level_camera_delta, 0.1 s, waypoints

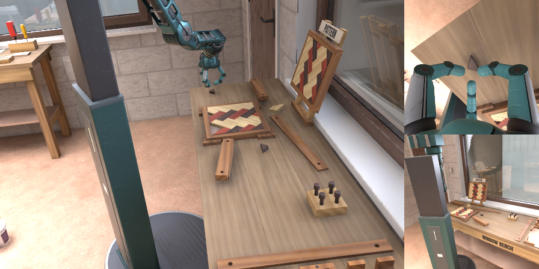R -18 640 1633, 0 100 0, 58 0 -81, 27, tips 0 -23 137, 19 11 137, -19 11 137. Base. Camera 1479, -5 48 88, 100 10 0

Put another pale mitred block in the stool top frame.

R501517500500501500499i501500500m499500500 B500500500
